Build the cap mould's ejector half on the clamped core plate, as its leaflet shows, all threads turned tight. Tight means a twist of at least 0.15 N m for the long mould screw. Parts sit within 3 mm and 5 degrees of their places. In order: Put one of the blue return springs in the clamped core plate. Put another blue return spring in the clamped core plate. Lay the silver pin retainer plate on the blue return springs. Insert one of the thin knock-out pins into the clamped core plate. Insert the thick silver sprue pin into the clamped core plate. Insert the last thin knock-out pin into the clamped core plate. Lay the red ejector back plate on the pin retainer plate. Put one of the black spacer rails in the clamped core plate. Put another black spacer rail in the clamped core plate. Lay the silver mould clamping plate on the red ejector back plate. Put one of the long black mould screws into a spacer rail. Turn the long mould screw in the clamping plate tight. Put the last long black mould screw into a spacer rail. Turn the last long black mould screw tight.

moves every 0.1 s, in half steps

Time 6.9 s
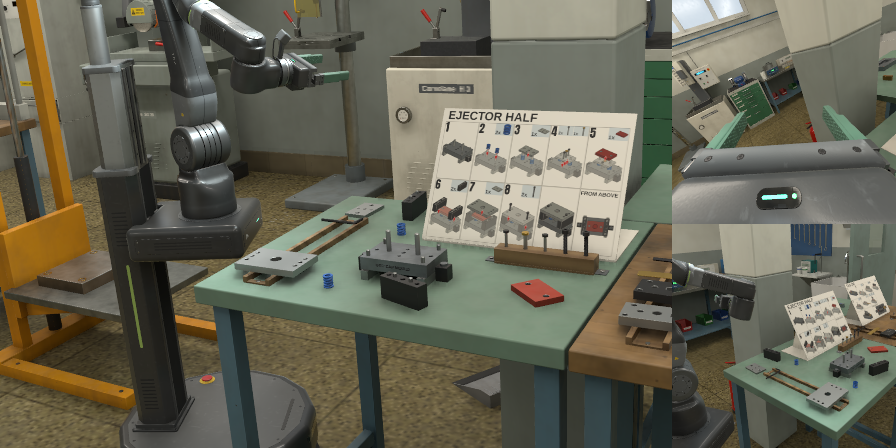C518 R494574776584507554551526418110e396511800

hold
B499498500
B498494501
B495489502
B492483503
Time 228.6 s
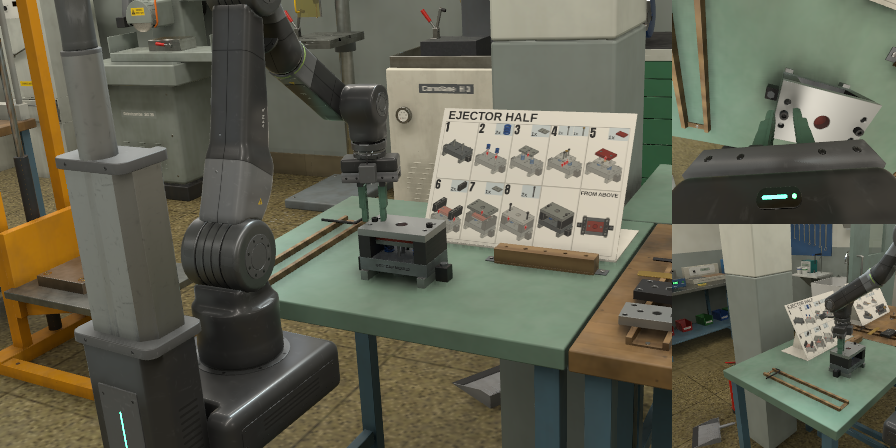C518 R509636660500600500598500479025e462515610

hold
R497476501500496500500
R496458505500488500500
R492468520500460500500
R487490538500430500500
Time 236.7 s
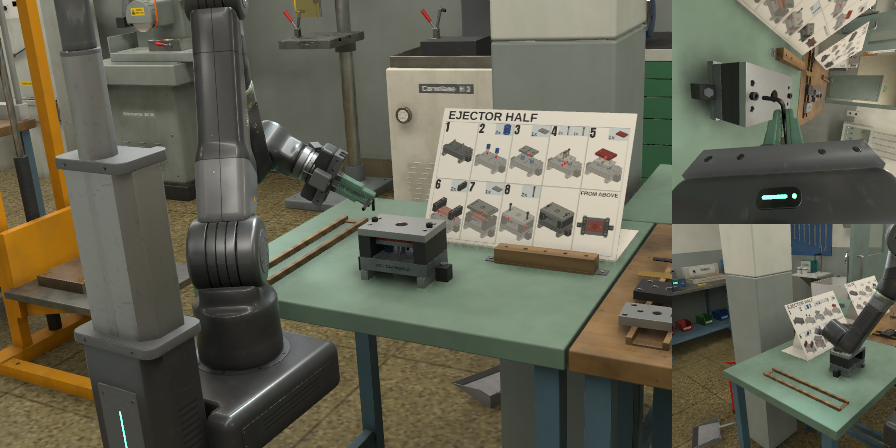C518 R508623654584550480549413488006e449517619

R501500498
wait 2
R501506498500504500500
R500514500500508500500
R499516502500508500500
R498512499500506500500
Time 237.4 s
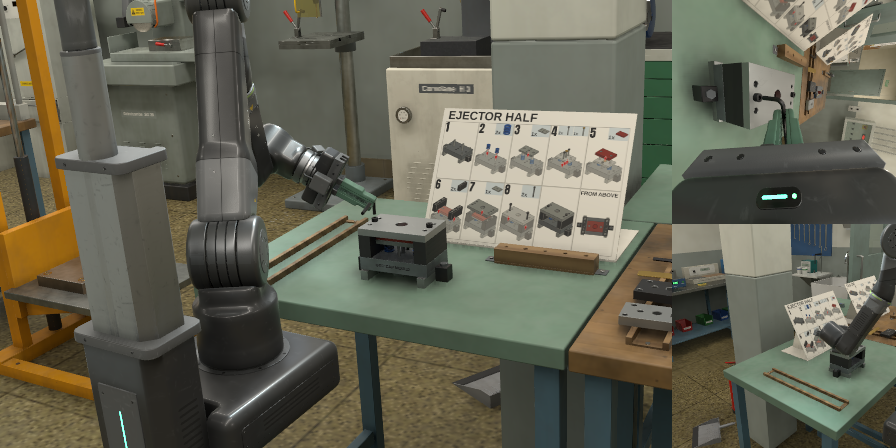C518 R508626654583550477548413486006e449519623

R499508497500506500500
R499504497
R498502499500502500500
hold
hold
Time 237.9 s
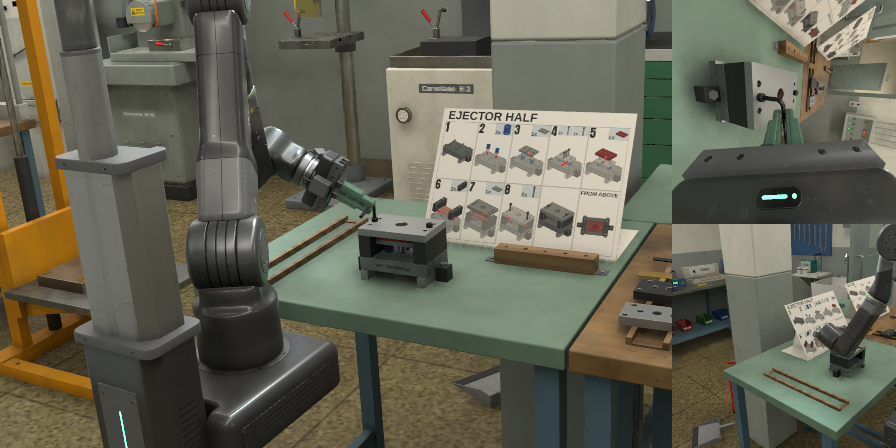C518 R508627654583550474548413484006e449519625

hold
hold
R501500498
R501502498
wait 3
R501502498500504500500
R501502498499510502500
R501502498499512502500
R498502499500510500500
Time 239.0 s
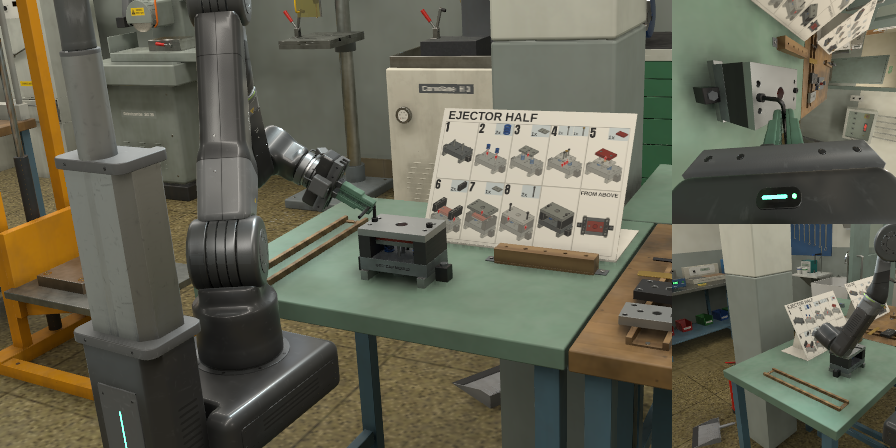C518 R508627654581550469547413482006e449520627

R497502501500510500500
R496502500500512500500
R496502499500512500500
R496502499499510502500
R499500497499510502500
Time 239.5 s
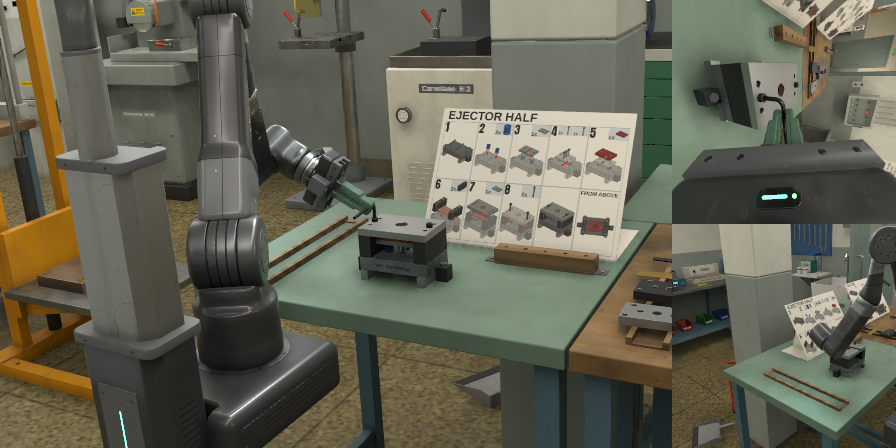C518 R507628654577550461544413477006e449522630

R499500497500510500500
R498498499500510500500
R498498499500510500500
R497498501500510500500
R497500501501512498500
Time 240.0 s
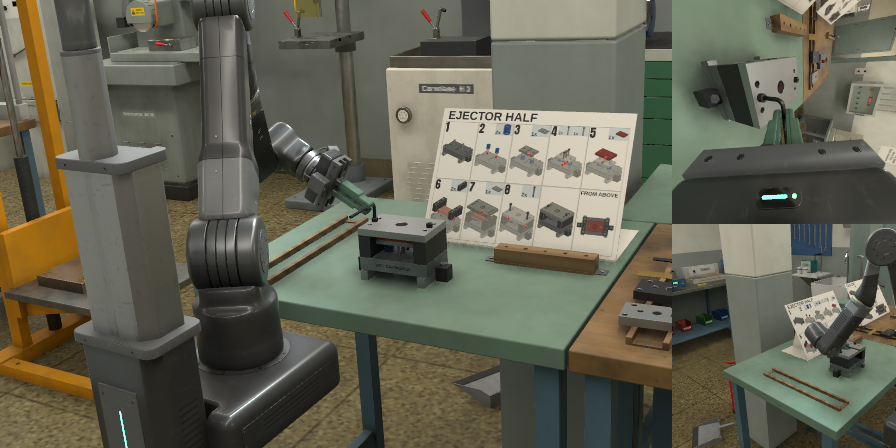C518 R507628654574550454543413474006e450523633

R498500499501512498500
R498500499502510501500
hold
hold
R498500499501508498500
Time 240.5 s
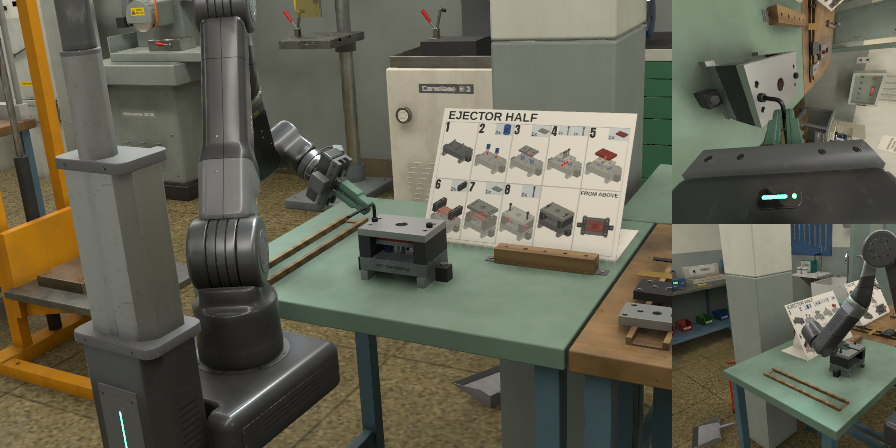C518 R506628654570550449540413471006e450524634

R498502499501514498500
R497502501502516501500
R497502501502516501500
R497502501503516499500
R497502503503514499500
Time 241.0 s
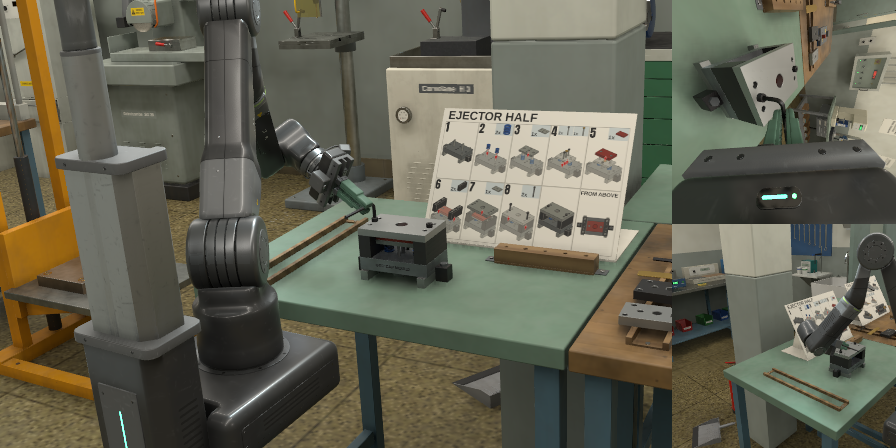C518 R506628654564549441537413467006e452526638

R497502501503510499500
R499500502
hold
hold
R502500501502494501500
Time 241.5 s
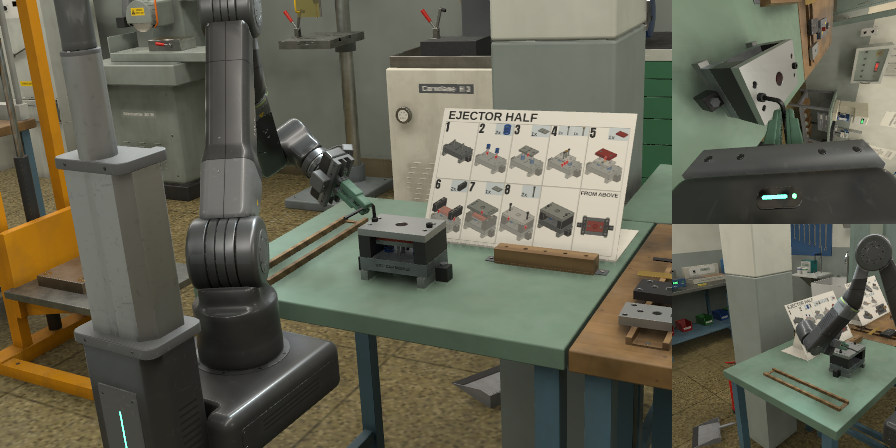C518 R505628654561549438535413465006e452527639

R504500501502486501500
R504500500503482499500
R504500500503482499500
R504498501502488501500
R501496503
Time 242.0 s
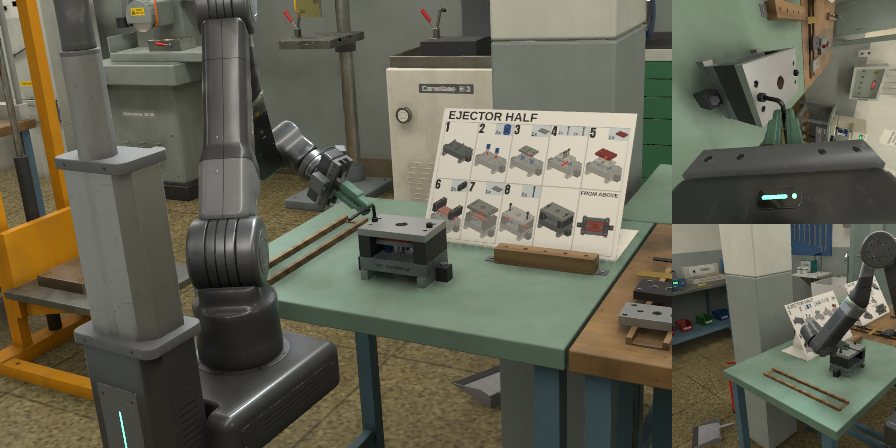C518 R506628654568550446539413469006e451525635

R501494503
R501490503
R501486503
R500484500
R499484497
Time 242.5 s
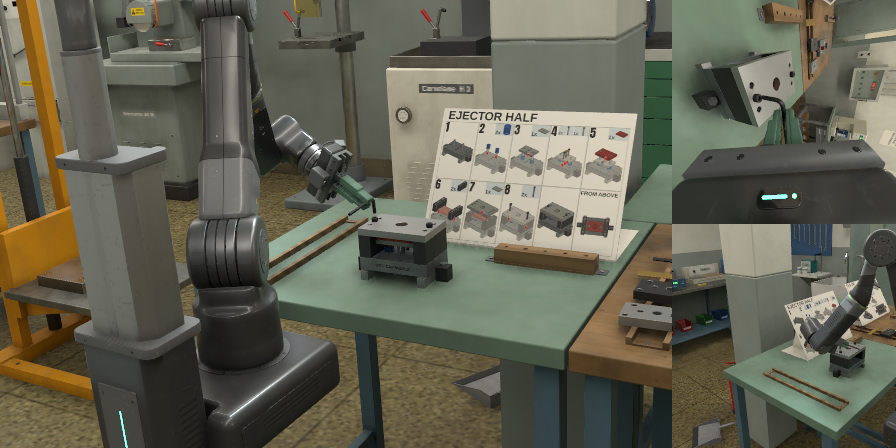C518 R506625655568550447539414469006e451523633

R502484494500498500500
R521484485498494499500
R541486471498492499500
R564486457499488502500
R581484448497484501500
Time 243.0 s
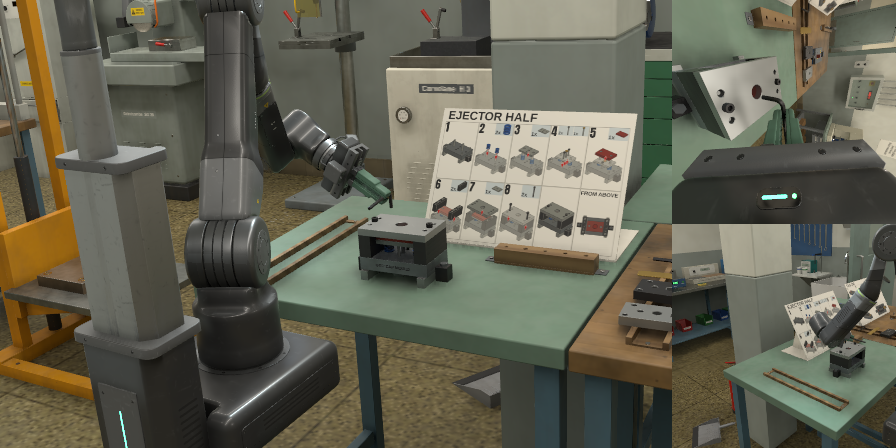C518 R517621648572550451542413473006e454520626

R584486445497484501500
R577492451497486501500
R555504464497490501500
R530514478
R510516491500502500500
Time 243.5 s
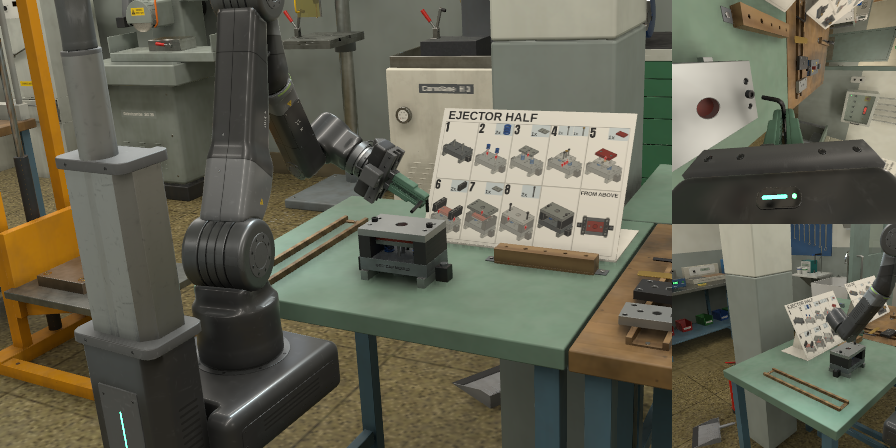C518 R533622638575550456545413478006e462518619

R501512498500508500500
R497506501500510500500
hold
R498500499501502498500
R499500497
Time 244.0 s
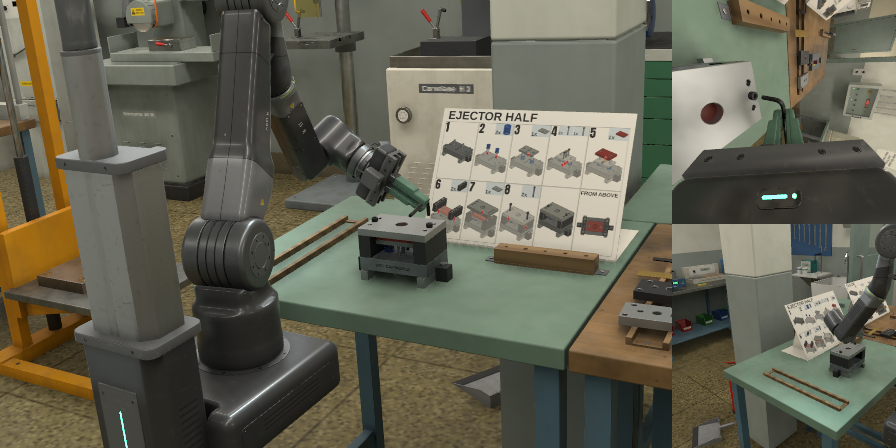C518 R532623638573550453543413476006e463520622

hold
hold
R498506499497510501500
R497514501495516502500
R497516503497514503500
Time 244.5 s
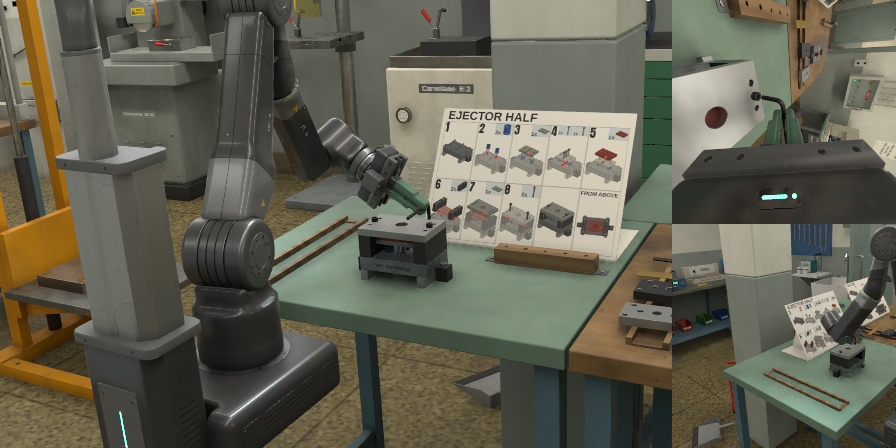C518 R532626639568549446542413474006e465521626

R497510501500510500500
R499506497500506500500
R499504497500504500500
hold
R498500499
hold
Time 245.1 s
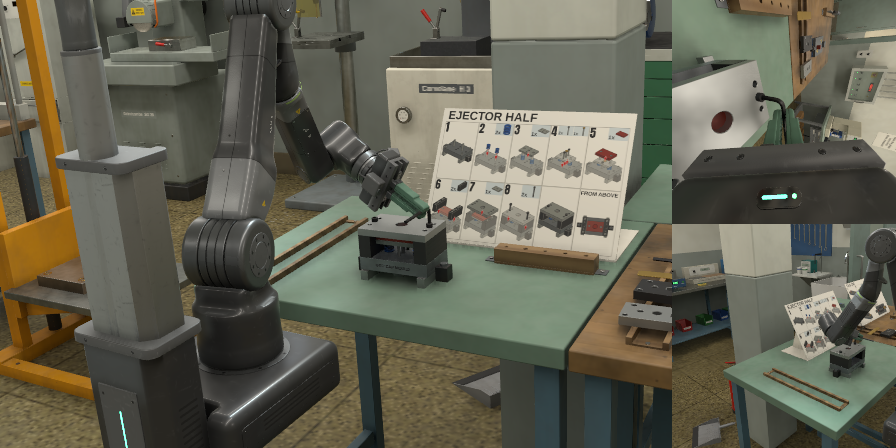C518 R532627639566549443541413472006e466523629

hold
hold
hold
hold
R498502499
hold
hold
R500502500
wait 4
R501504498499504502500
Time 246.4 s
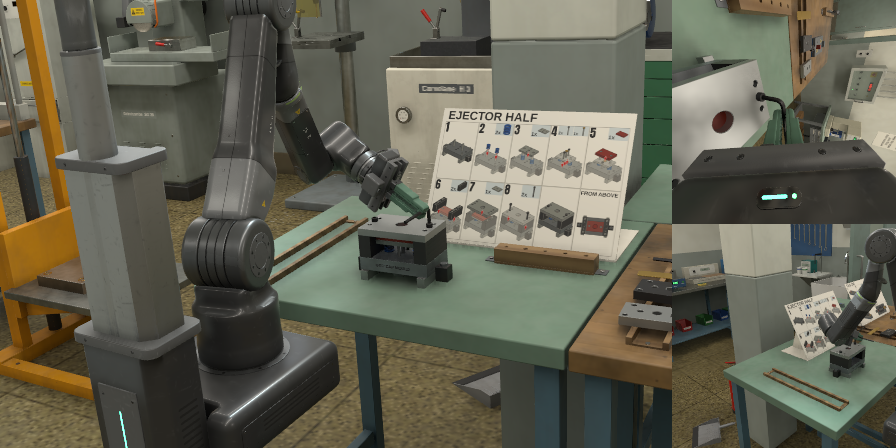C518 R532627639566549443541413472006e466523629

R499504497499510502500
R498504499500510500500
R499504502500510500500
R497504501501510503500
R497504501501510503500
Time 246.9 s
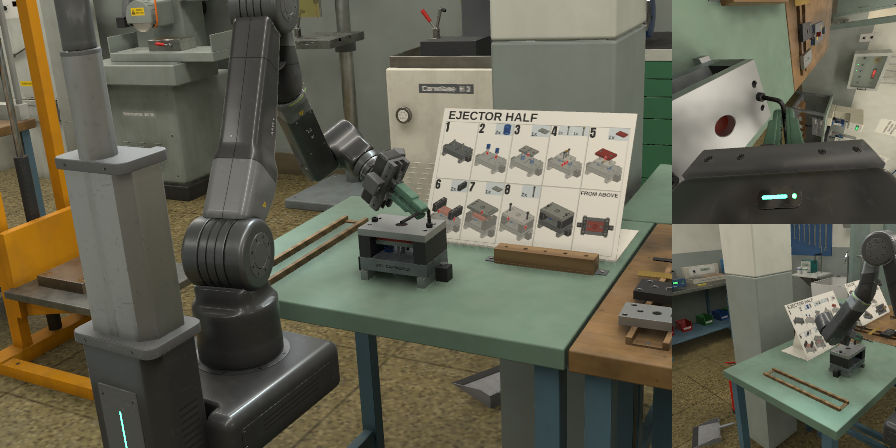C518 R531627639560549436538413468006e467525632

R497504501501510503500
R496502499500512500500
R498500499500510500500
R498498499500510500500
R498498499500512500500
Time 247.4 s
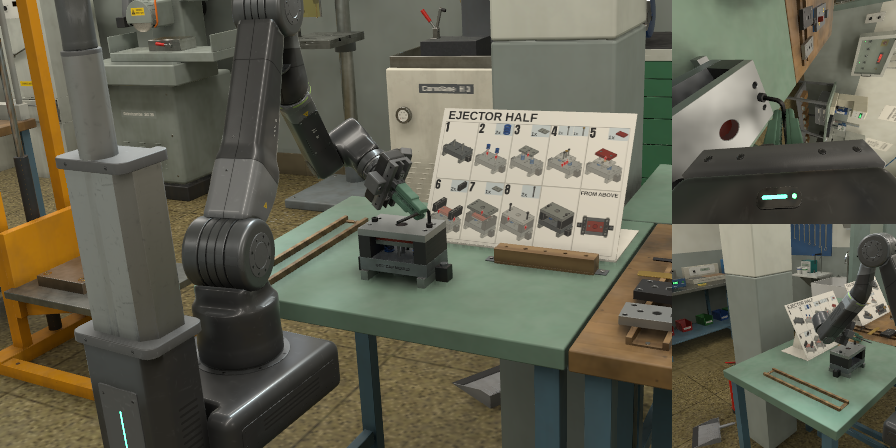C518 R531628639552549431535413465006e469527634

R497498501500512500500
R497498501500510500500
R497500501501510498500
R497500501501510498500
R498500499500510500500
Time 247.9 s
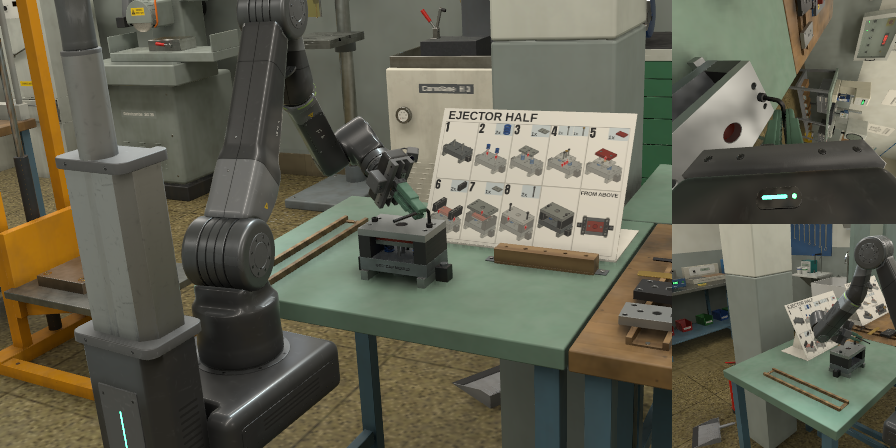C518 R530628640545549425531413462006e470528636

hold
hold
R498500499503508499500
R497502501503514499500
R497502501500518500500
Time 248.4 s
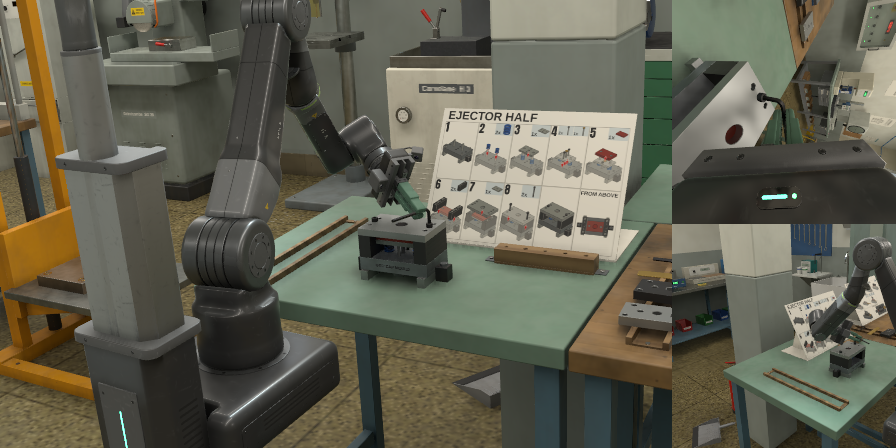C518 R530628640539549422528413460006e471529638

R497502503500518500500
R497502503503516499500
R497502503503514499500
R497502501503510499500
R499502502
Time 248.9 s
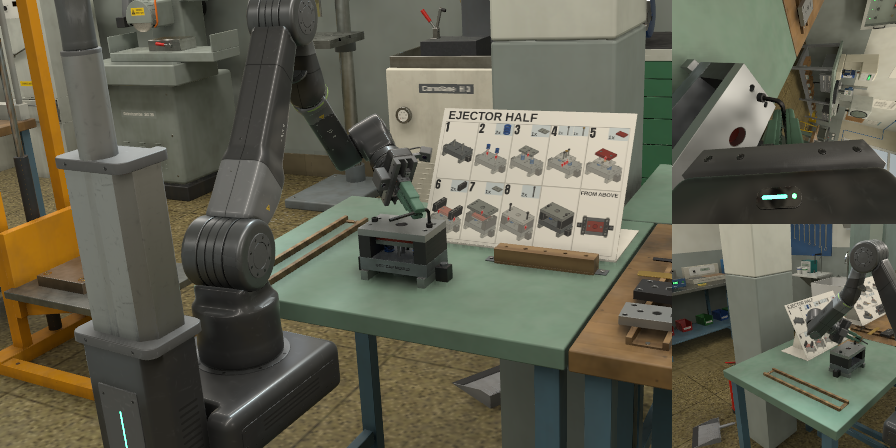C518 R529628640531549418524413457006e474532640

hold
hold
R500502500503494499500
R501502498503488499500
R503502499503484499500
R503500499503484499500
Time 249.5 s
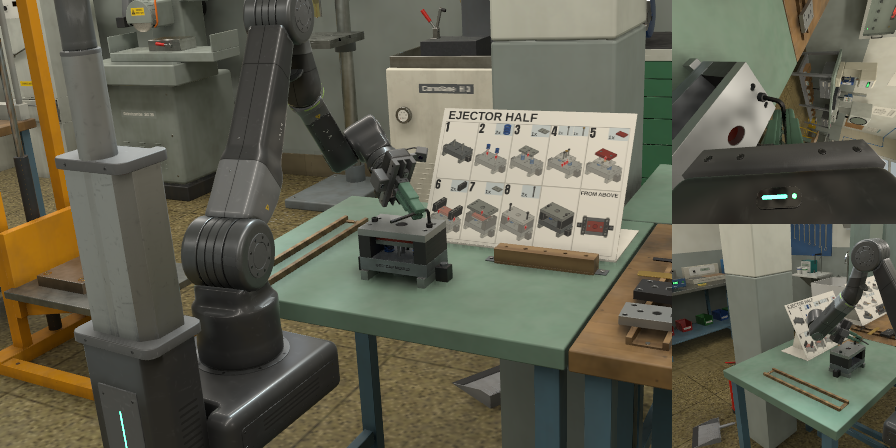C518 R529628640537549421527413459006e473530639

R503498499503488499500
R502496501500494500500
R500492500
R500490500
R500486500
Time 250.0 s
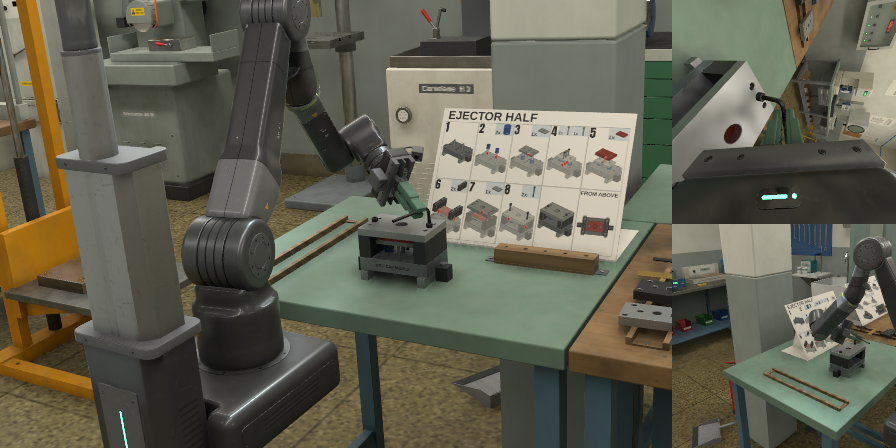C518 R530627640540549423529413460006e471529637

R500484500
R499484497
R498482499
R499476514506502500500
R494474536516504502500
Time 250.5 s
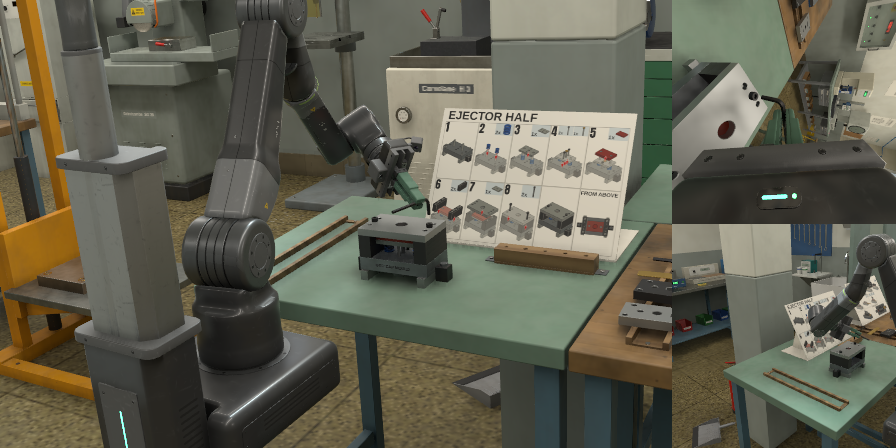C518 R530623640541550423529413459006e470527634

R490490569531510504500
R488508596543516506500
R488522611549522506500
R486530613551526507500
R484534612553530508500
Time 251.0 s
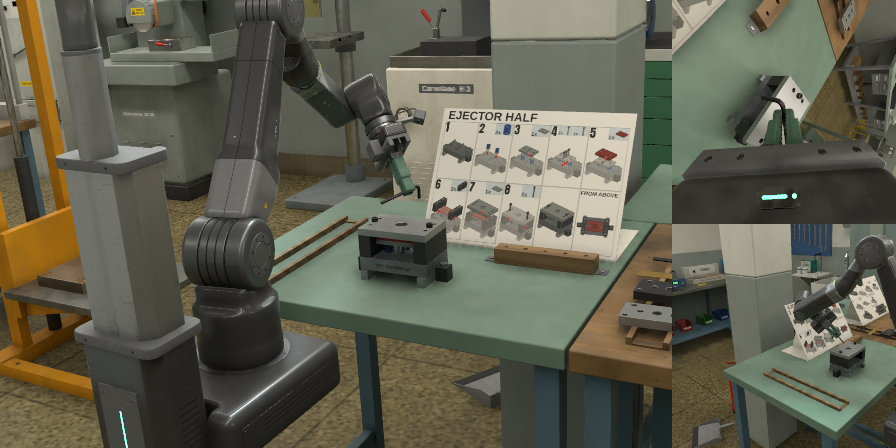C518 R526625667526579444523438425006e469528637

R482534611554532506500
R479534612554534504500
R474536610554534504500
R466536607554536504500
R460536602552536503500
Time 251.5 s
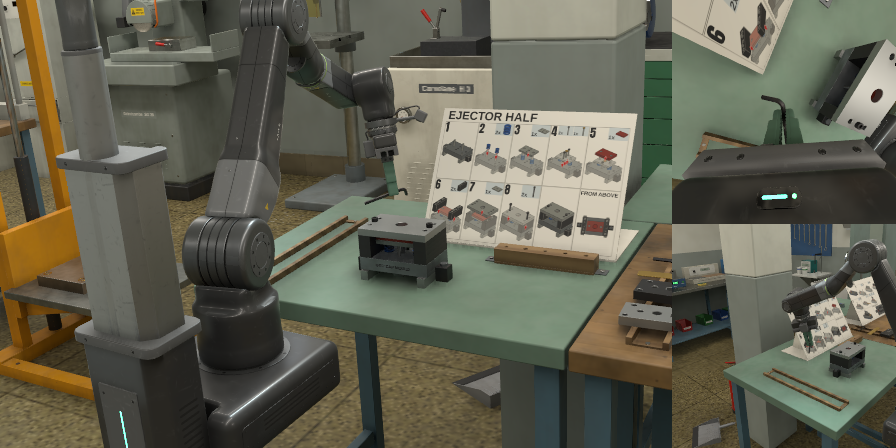C518 R520635698509598483496484401006e470531641

R452536595553536502500
R444538588555538502500
R437538578555536502500
R432538570552532503500
R433540562551526503500
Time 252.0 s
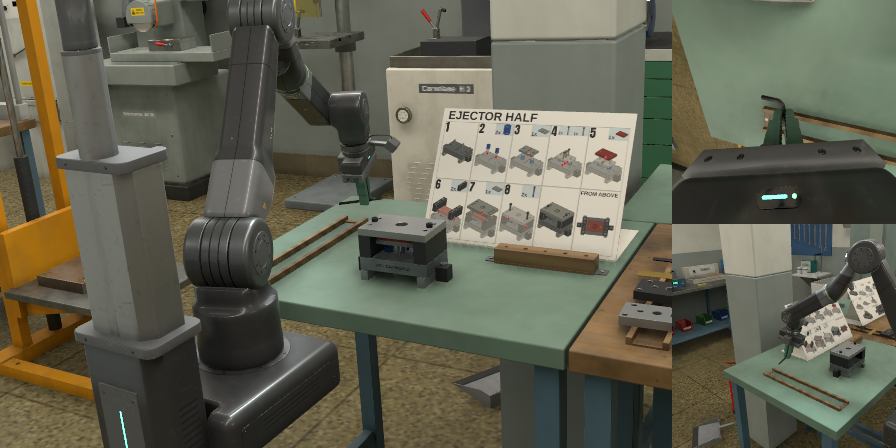C518 R504645722508595529463530412006e464531642

R438544553544518502500
R456542534531510504500
R476534516516506502500
R490522503506502500500
R496512499
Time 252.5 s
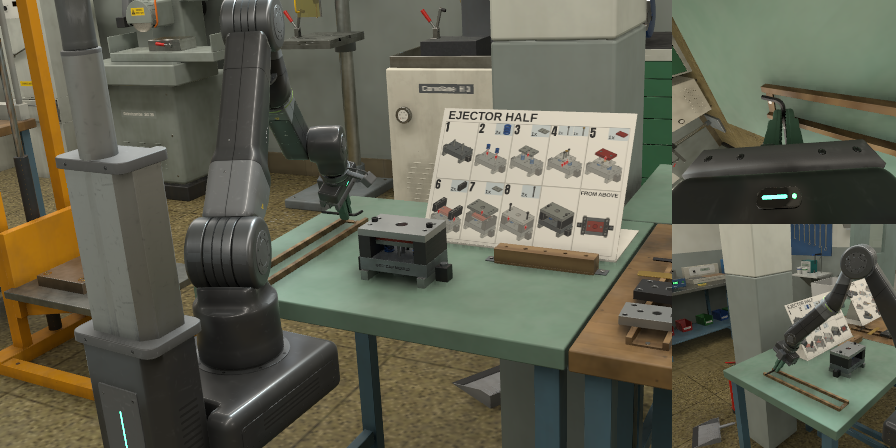C518 R494655731510586550454549426006e460534648

hold
hold
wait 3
R500498496
R500498496502500501500
hold
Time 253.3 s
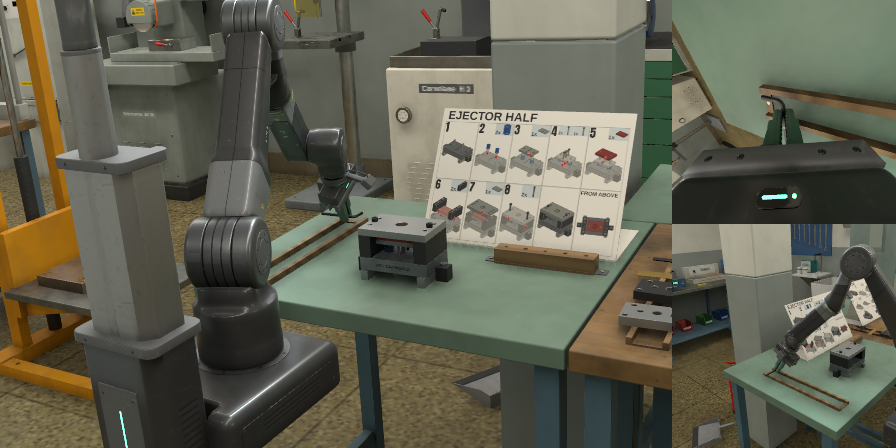C518 R494656731510585551454550426006e460534648

hold
hold
R499506497498500499500
R499514497
R499516497
R499512497500500500513
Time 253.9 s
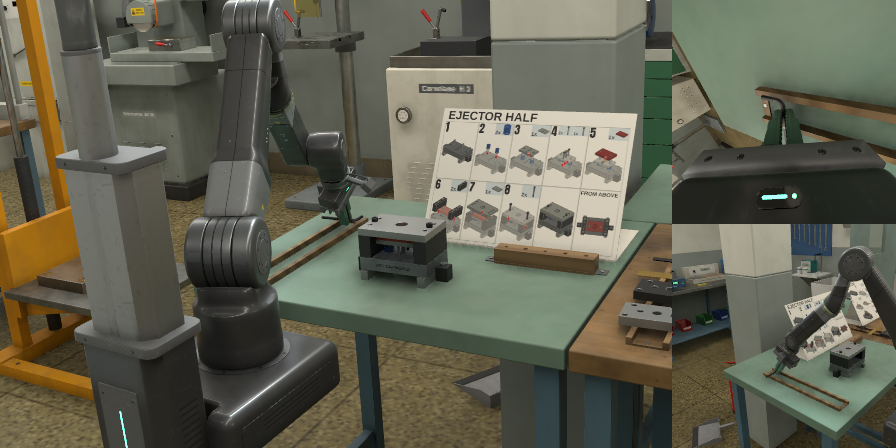C518 R494658731510586550455549426006e460536650

R501506498
R501500498
hold
hold
hold
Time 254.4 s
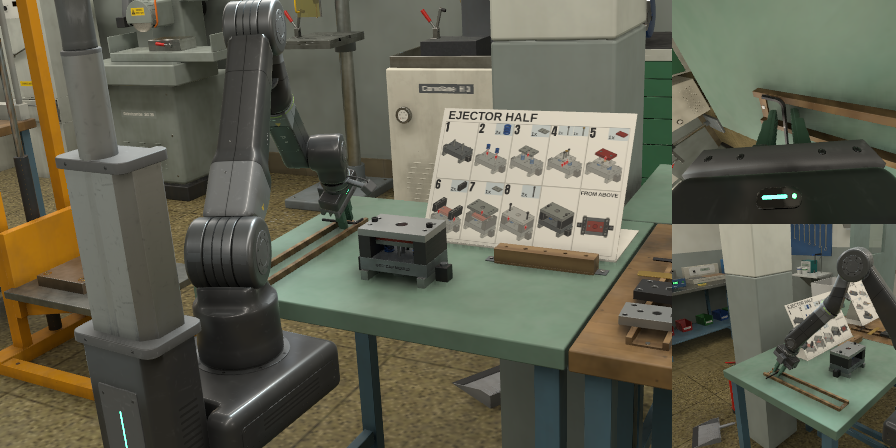C518 R494659731510586550455549426019e460536650

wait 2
R497480490
R497460481500500500509
R494444472
R494434465500500500524
R492424460
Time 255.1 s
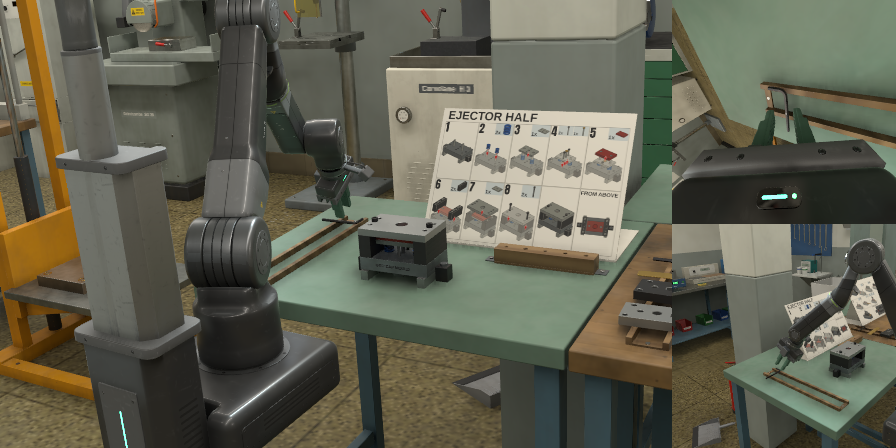C518 R493648725510586550455549426037e458529641

R490418453500500500518
R490422453
R492430460499500502505
R495448470
R495464479500500500500
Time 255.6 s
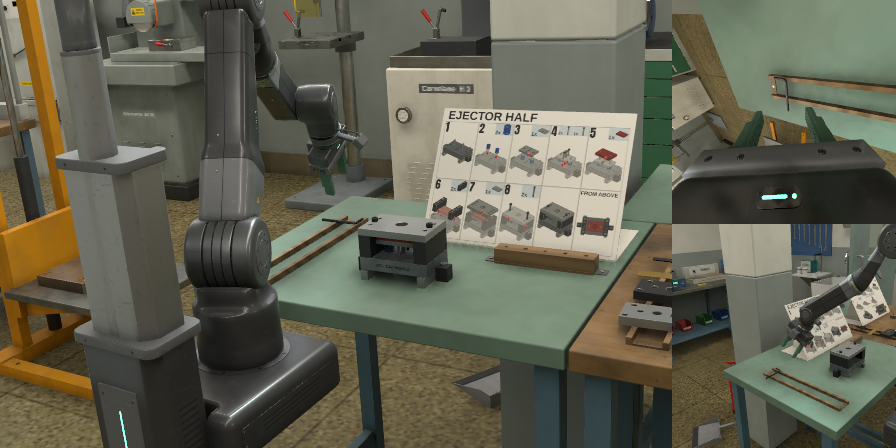C518 R491629715510586550454549426060e455518622

R497482490
hold
hold
hold
R499498497
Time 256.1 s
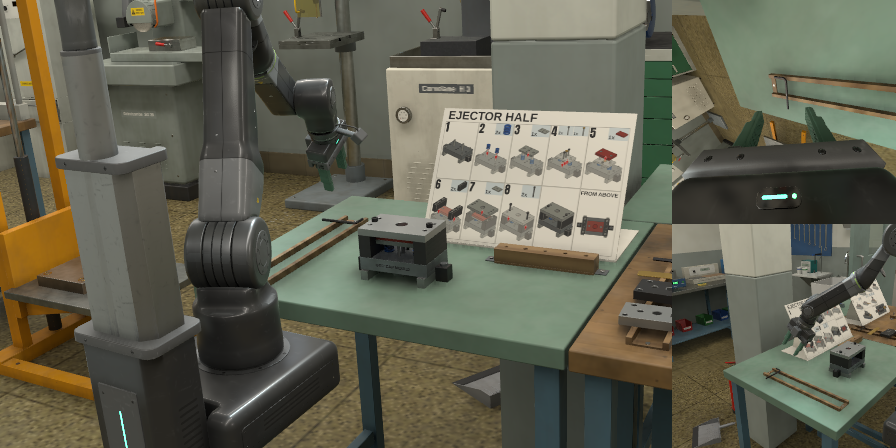C518 R490627714510586550454549426060e454517619

hold
hold
hold
hold
hold
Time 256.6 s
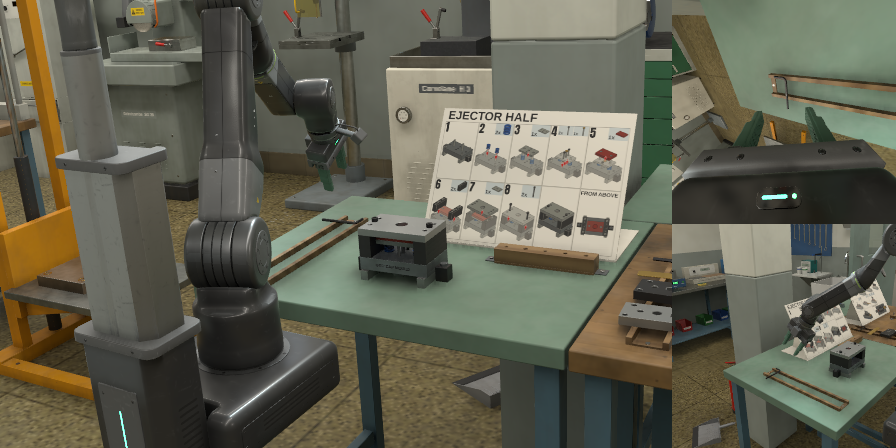C518 R490627713510586550454549426060e454517619

done
